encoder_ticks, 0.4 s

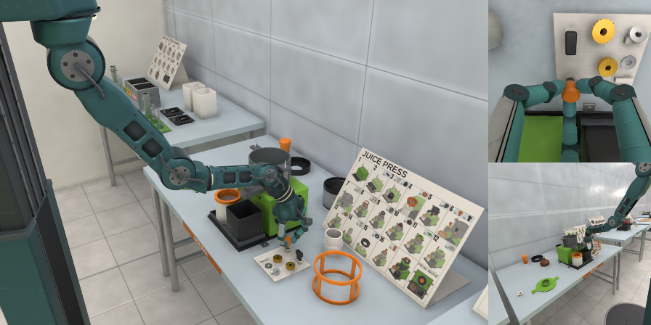R joints -13 25 54 -22 -44 -146, 567 87 53, 0 0 -100, -99 17 0, 17, tips 0 -16 151, 15 9 151, -15 9 151. Torso joints 745. Base. Camera 269 -895 860, 15 87 -46, 98 -18 -2
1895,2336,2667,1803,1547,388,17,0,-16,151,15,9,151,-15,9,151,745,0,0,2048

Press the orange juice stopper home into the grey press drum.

1891,2305,2894,1851,1360,309,3,0,5,139,-12,-6,132,12,-6,132,745,0,0,2048
